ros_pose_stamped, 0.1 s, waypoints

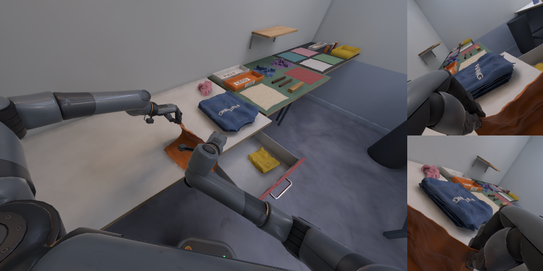R 503 25 937, 32 2 -95, 88 -37 29, 0, tips 15 38 125, 24 51 125, 6 52 126, -13 48 121. L 634 223 940, 12 -31 -94, -71 64 -30, 0, tips 14 -45 123, 24 -51 125, 6 -52 125, -13 -48 121. Base. Head 9 49. Camera 127 12 1437, 65 10 -75, 15 -99 0
right_pose: {position: {x: 0.5031, y: 0.0247, z: 0.9371}, orientation: {x: 0.816, y: 0.555, z: 0.140, w: 0.085}}
right_gripper: {position: 0.0000}
right_thumb: {thumb_x: 0.0152, thumb_y: 0.0378, thumb_z: 0.1246}
right_index: {index_x: 0.0238, index_y: 0.0510, index_z: 0.1251}
right_middle: {middle_x: 0.0056, middle_y: 0.0520, middle_z: 0.1261}
right_ring: {ring_x: -0.0126, ring_y: 0.0479, ring_z: 0.1212}
left_pose: {position: {x: 0.6341, y: 0.2226, z: 0.9399}, orientation: {x: 0.393, y: -0.904, z: 0.166, w: 0.006}}
left_gripper: {position: 0.0000}
left_thumb: {thumb_x: 0.0141, thumb_y: -0.0446, thumb_z: 0.1228}
left_index: {index_x: 0.0238, index_y: -0.0505, index_z: 0.1250}
left_middle: {middle_x: 0.0056, middle_y: -0.0524, middle_z: 0.1247}
left_ring: {ring_x: -0.0126, ring_y: -0.0477, ring_z: 0.1212}
base: {forward: 0.0000, left: 0.0000, turn_left: 0.000}
head: {pan: 0.150, tilt: 0.849}

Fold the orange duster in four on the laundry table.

right_pose: {position: {x: 0.4815, y: 0.0364, z: 0.9258}, orientation: {x: 0.820, y: 0.555, z: 0.126, w: 0.064}}
right_thumb: {thumb_x: 0.0232, thumb_y: 0.0802, thumb_z: 0.1010}
right_index: {index_x: 0.0218, index_y: 0.0255, index_z: 0.1118}
right_middle: {middle_x: 0.0056, middle_y: 0.0376, middle_z: 0.1180}
right_ring: {ring_x: -0.0131, ring_y: 0.0478, ring_z: 0.1212}
left_pose: {position: {x: 0.6133, y: 0.2337, z: 0.9301}, orientation: {x: 0.389, y: -0.903, z: 0.181, w: -0.001}}
left_thumb: {thumb_x: 0.0229, thumb_y: -0.0803, thumb_z: 0.1023}
left_index: {index_x: 0.0218, index_y: -0.0265, index_z: 0.1129}
left_middle: {middle_x: 0.0056, middle_y: -0.0402, middle_z: 0.1180}
left_ring: {ring_x: -0.0127, ring_y: -0.0485, ring_z: 0.1212}
head: {pan: 0.158, tilt: 0.843}
